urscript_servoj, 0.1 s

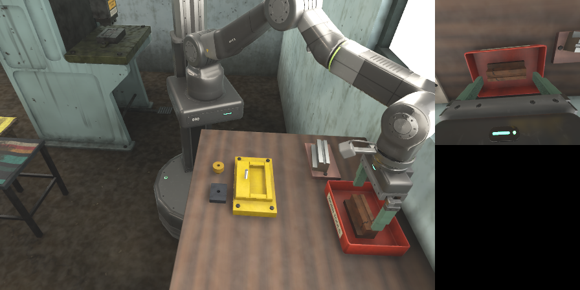R joints -19 66 32 0 82 -50, 767 175 66, 0 0 -100, -94 35 0, 110. Torso joints 437. Camera 1046 -267 568, -73 24 -65, 31 95 0
servoj([-0.3303, 1.1493, 0.5550, 0.0044, 1.4325, -0.8788])
rq_move(0)
set_torso([0.437])

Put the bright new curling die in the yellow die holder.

servoj([-0.3464, 1.0548, 0.6743, 0.0037, 1.4086, -0.8399])
